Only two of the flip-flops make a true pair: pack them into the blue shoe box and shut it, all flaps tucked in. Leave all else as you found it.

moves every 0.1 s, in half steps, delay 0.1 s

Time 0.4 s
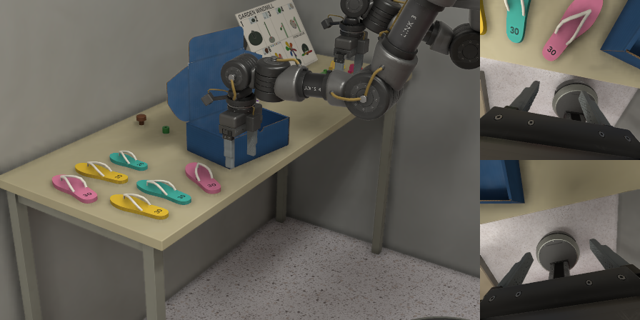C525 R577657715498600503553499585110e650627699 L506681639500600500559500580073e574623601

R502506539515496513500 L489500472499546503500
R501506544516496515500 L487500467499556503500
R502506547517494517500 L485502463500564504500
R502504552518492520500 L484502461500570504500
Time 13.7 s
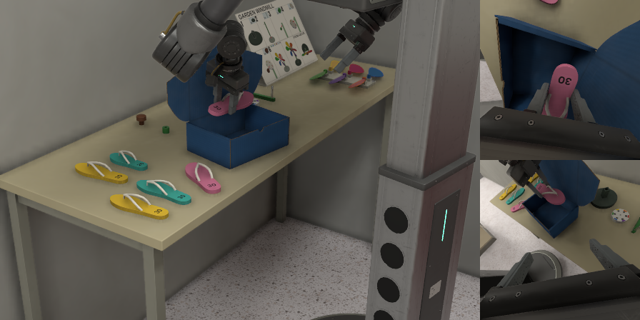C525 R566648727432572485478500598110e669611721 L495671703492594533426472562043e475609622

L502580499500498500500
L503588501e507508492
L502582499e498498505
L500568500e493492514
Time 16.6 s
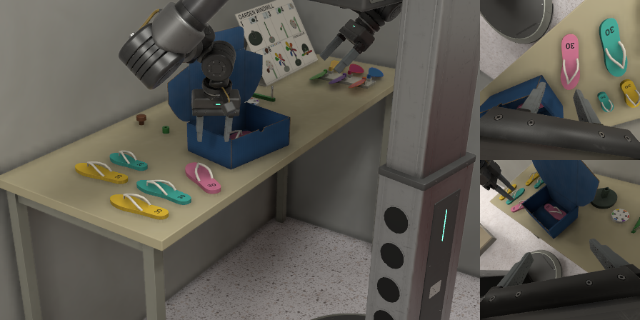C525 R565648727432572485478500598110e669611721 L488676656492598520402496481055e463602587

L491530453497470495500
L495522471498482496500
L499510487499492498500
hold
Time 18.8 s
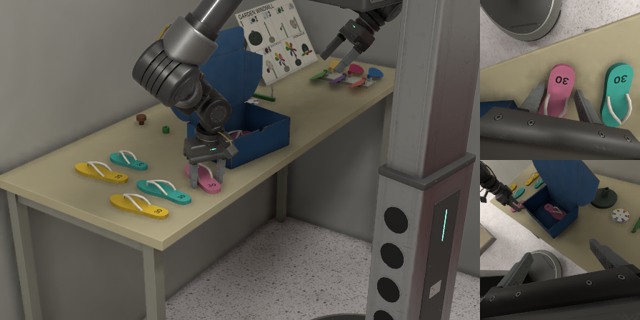C525 R566648727432572485478500598110e669611721 L484701648492598516410500457050e470607579

hold
hold
L500486500500500500491
L500462500
L498434501
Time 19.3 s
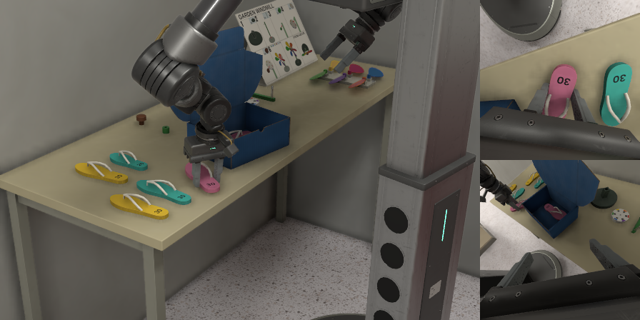C525 R566648727432572485478500598110e669611721 L485699648492598516410500457043e470607579

L498412501500502500500
L494406501498512496500
L485408500494528496500
L490426516493544494500e448458550
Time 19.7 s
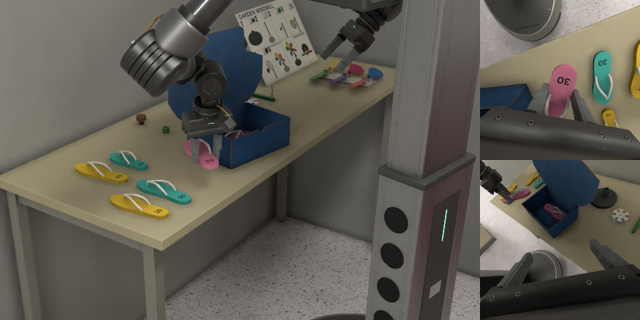C525 R566648727432572485478500598110e669611721 L484682648494599516408501462043e465602578

L508452545494556492500e449460579
L530476574496562491500e455464607
L544490594498568490500e472476625
L550496603499570489500e488480631
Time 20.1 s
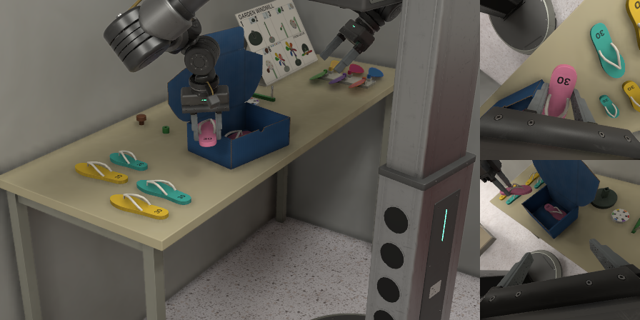C525 R565648727432572485478500598110e669611721 L487673658505599513400505500043e456594593

L553496604500568487500e499480631
L550496598501564488500
L546496589501560488500
L541496578500554491500e521476607
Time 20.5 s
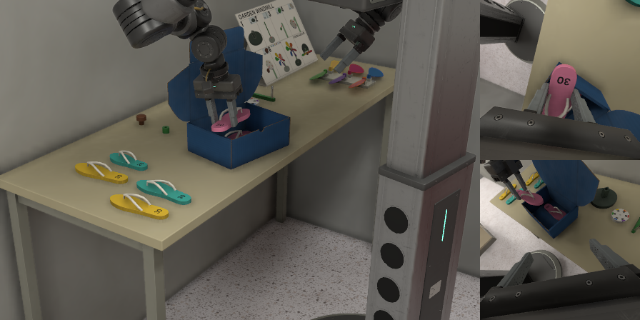C525 R566648727432572485478500598110e669611721 L497673678518598507412513546043e455590619

L535496565501544493500e520470595
L526496552500536496500
L520498537500526496500
L513500523500516496500
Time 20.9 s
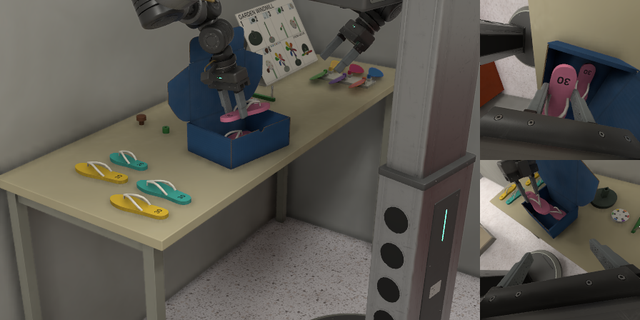C525 R566648728432572485478500598110e669611721 L504672691524597500430517570043e460586638

L505500511501508497500
hold
hold
hold
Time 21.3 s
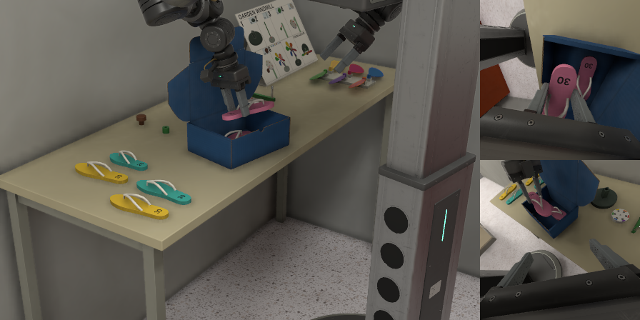C525 R565648727432572485478500598110e669611721 L505672693525597499434518573043e462585642

L502524499500498500500
L502552499
L503580497501496502500
L502588499501496502500
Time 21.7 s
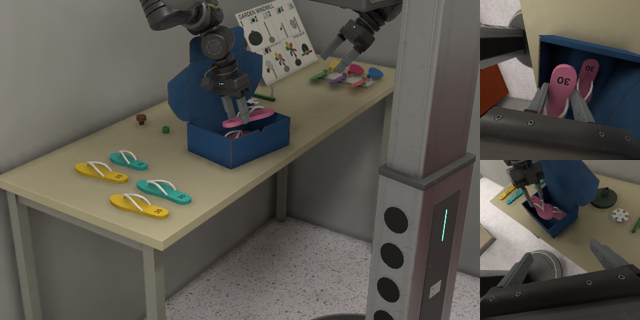C525 R566648727432572485478500598110e669611721 L505679693525597499434518573043e464588642

L501582497501496502500
L502564499
L501548497
L502536499
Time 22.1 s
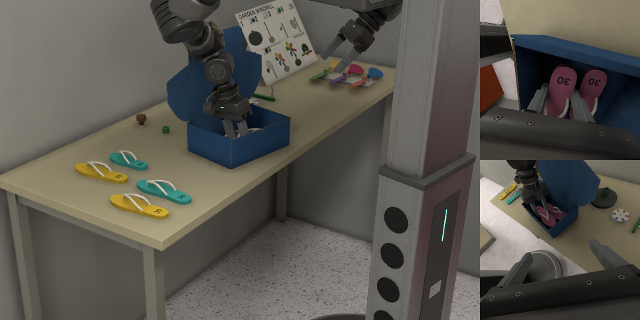C525 R566648727432572485478500598110e669611721 L505694692524597500432517571043e471595643

L500520500
hold
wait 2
L500498500500498500510
hold
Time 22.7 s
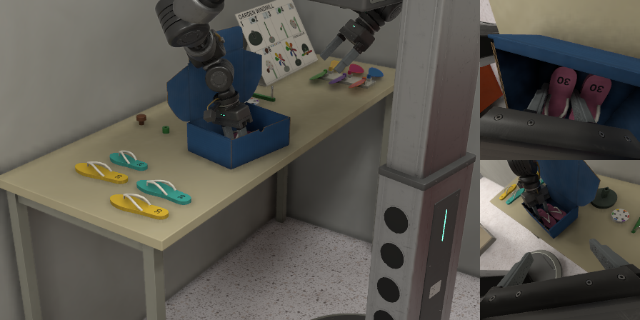C525 R566648727432572485478500598110e669611721 L505698692524597500432517571043e473597644

L500500500500500500500
hold
R497500503500498500500 L500484500
R494500511500496500500 L500456500
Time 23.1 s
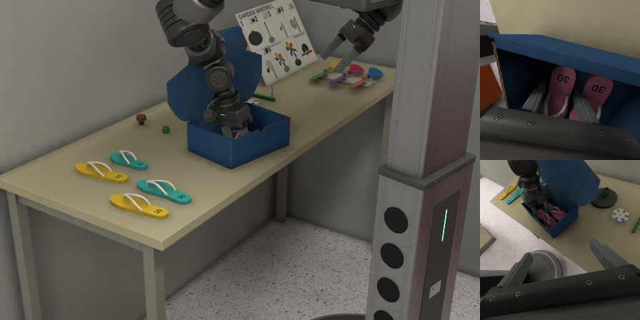C525 R566648727432572485478500598110e669611721 L505698693524597500432517571053e473597644

R492500517498494501500 L498424501
R491502518498494501500 L499398498
R489502518499492503500 L497392488498492496500
R490502520499492503500 L493404470497478493500
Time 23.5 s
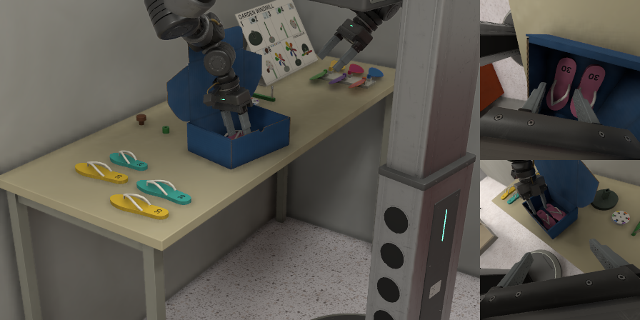C525 R564648730433572482475501597110e667611724 L505684693524597501431516571053e466591642

R488500521498492501500 L484430446493460490500
R482500519498490501500e484486543 L475454428491446486500
R477500522499488503500e481482549 L470472412490434483500
R474502525499488503500e474488543 L470476408490430483500
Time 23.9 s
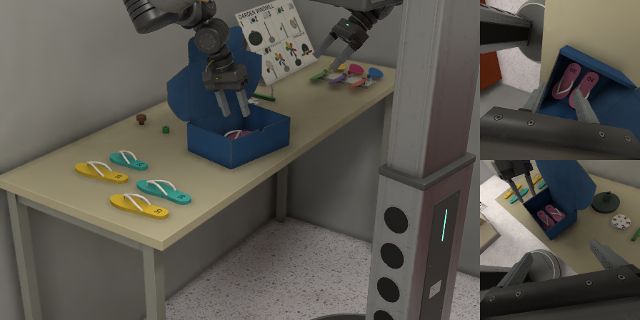C525 R561649734433570477469502595110e664610731 L502669684529596504418523552053e456587629

R472502526499488503500 L470476408489430481500
R472502524499488503500 L469476409491428480500
R473500522497488503500e467486544 L459478422488430479500
R468500521497488503500e466482546 L446480437485432478500
